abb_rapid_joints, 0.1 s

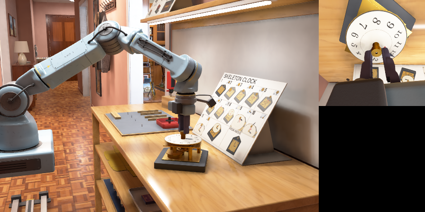R joints 5 55 -48 77 20 78 90, 593 -303 113, 1 -1 -100, -20 98 -1, 18. Torso joints 504. Base. Camera 180 -1253 387, 32 93 -19, 95 -32 0
MoveAbsJ [4.6,54.7,-48.1,77.0,19.6,77.8,89.8], vmax, fine, tool0;
g_MoveTo 18.3;
Set_torso [503.9];
Set_base [0.0,0.0,0.0];

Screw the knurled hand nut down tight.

MoveAbsJ [1.6,56.8,-54.7,78.4,24.4,81.0,109.2], vmax, fine, tool0;
g_MoveTo 0.0;
Set_base [0.0,0.1,0.0];
